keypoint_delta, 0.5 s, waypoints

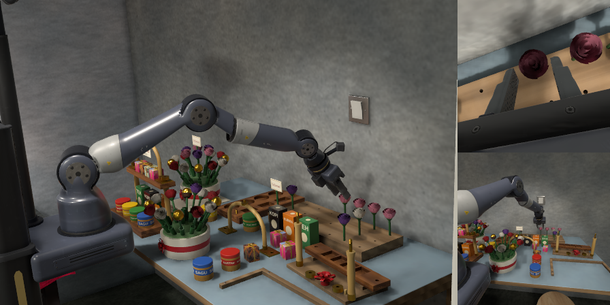R 311 617 1785, 51 82 26, 48 -2 -88, 44. Base. Camera 1557, -2 25 97, 100 7 0

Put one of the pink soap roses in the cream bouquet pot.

R514521508499502499498501499 B500500500
